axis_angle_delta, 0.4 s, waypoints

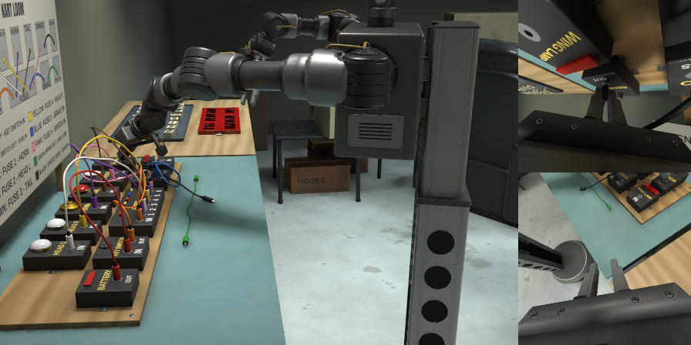R 460 -389 181, 8 64 -77, 99 -13 0, 23. L 765 -106 69, 64 -36 -68, 49 87 0, 12. Base. Camera 10 1455 536, 21 -93 -30, -98 -22 -1

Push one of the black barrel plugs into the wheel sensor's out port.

right position: 0.2 0.0 -0.1; rotation: 0.08 1.00 -0.02 0.1
left position: 0.0 0.0 -1.6; rotation: 0.47 0.88 -0.10 0.6; gripper: 0.0
base: 0.0 0.0 0.0
